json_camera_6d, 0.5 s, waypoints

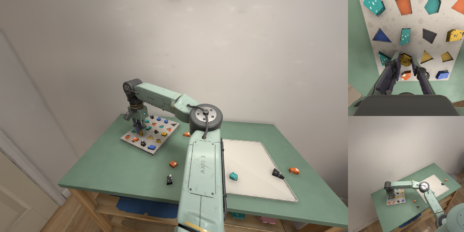R -180 79 702, 1 84 54, 86 27 -43, 27. Base. Camera 492, 0 -84 -54
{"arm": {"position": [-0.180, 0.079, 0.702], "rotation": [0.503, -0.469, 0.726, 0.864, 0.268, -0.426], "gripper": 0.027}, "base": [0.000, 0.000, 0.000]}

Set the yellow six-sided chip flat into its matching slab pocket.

{"arm": {"position": [-0.180, 0.083, 0.703], "rotation": [0.497, -0.473, 0.727, 0.868, 0.267, -0.420], "gripper": 0.020}, "base": [0.001, 0.000, 0.000]}
